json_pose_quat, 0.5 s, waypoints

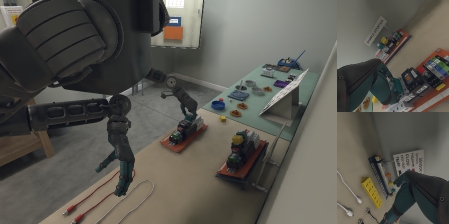R 34 -193 214, -34 -61 -72, 89 -45 -4, 96, tips 15 -12 123, 21 106 124, 4 106 125, -13 107 122. L 196 379 115, 12 26 -96, -91 41 0, 25, tips 13 -18 124, 15 -72 125, 6 -45 63, -10 -43 56. Base. Camera 284 -536 687, -19 84 -51, 97 24 2
{"right": {"position": [0.034, -0.193, 0.214], "rotation": [0.181, 0.783, 0.494, -0.330], "gripper": 0.096, "thumb": [0.015, -0.012, 0.123], "index": [0.021, 0.106, 0.124], "middle": [0.004, 0.106, 0.125], "ring": [-0.013, 0.107, 0.122]}, "left": {"position": [0.196, 0.379, 0.115], "rotation": [0.121, -0.540, 0.830, 0.077], "gripper": 0.025, "thumb": [0.013, -0.018, 0.124], "index": [0.015, -0.072, 0.125], "middle": [0.006, -0.045, 0.063], "ring": [-0.010, -0.043, 0.056]}, "base": [0.000, 0.000, 0.000]}

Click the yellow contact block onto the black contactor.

{"right": {"position": [0.034, -0.193, 0.213]}, "left": {"position": [0.199, 0.383, 0.147], "rotation": [0.116, -0.582, 0.801, 0.083], "gripper": 0.039, "thumb": [0.015, -0.010, 0.124], "index": [0.015, -0.083, 0.126], "middle": [0.006, -0.043, 0.074], "ring": [-0.010, -0.040, 0.065]}}
